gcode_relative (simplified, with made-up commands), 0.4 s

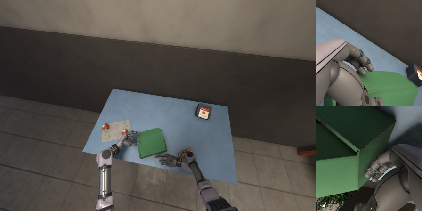R 315 -30 85, 21 91 37, 34 28 -90, 50, tips 15 14 124, 23 79 126, 5 80 125, -11 40 66, -27 37 59. L 440 82 206, -9 -92 -38, -98 3 17, 51, tips 14 -15 124, 23 -79 125, 5 -81 126, -11 -40 66, -27 -37 59. Base. Head -12 60. Camera 225 -14 978, 49 -10 -87, -21 -98 0

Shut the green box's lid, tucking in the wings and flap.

T1 G91 G1 X0.4 Y0.0 Z0.0 A0.0 B0.0 C0.0 S49.9
T2 G91 G1 X3.7 Y-0.6 Z-29.2 A0.0 B0.0 C0.0 S50.0
T2 M100 (middle) 0.0 0.8 -0.9
